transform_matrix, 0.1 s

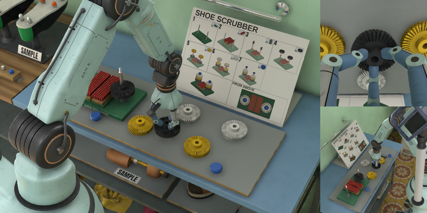R 422 9 81, 1 1 -100, 33 94 1, 23, tips 0 -18 146, 19 11 146, -16 10 147. Base. Camera -464 -836 1274, 52 52 -68, 68 -73 -4
matrix: -0.945 0.328 0.010 0.422 0.328 0.945 0.007 0.009 -0.007 0.010 -1.000 0.081; gripper: 0.023; thumb: 0.000 -0.018 0.146; index: 0.019 0.011 0.146; middle: -0.016 0.010 0.147
base: 0.000 0.000 0.000

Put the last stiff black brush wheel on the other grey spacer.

matrix: -0.945 0.328 0.008 0.420 0.328 0.945 0.007 0.032 -0.005 0.010 -1.000 0.126; gripper: 0.008; thumb: 0.000 -0.008 0.142; index: 0.007 0.004 0.141; middle: -0.004 0.002 0.140
